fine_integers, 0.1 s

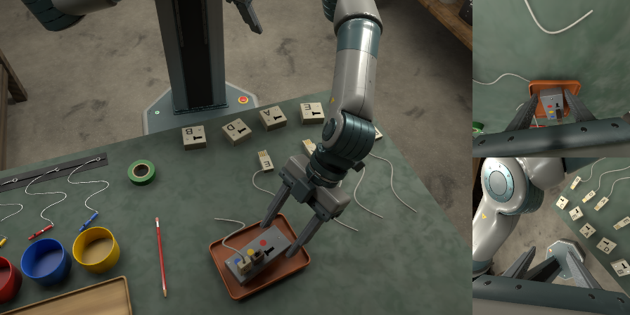R 471 130 279, -36 35 -87, 62 -61 -50, 80. L 876 74 30, 22 -45 -87, 90 44 0, 69. Camera 1198 -74 770, -58 11 -81, 19 98 -1
47141,12985,27934,-24397,-10240,2847,8001,87630,7411,2998,14195,22657,-3740,6938

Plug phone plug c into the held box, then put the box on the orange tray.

47090,12997,27979,-24408,-10247,2839,8001,86548,9137,6848,14198,22651,-3732,6938
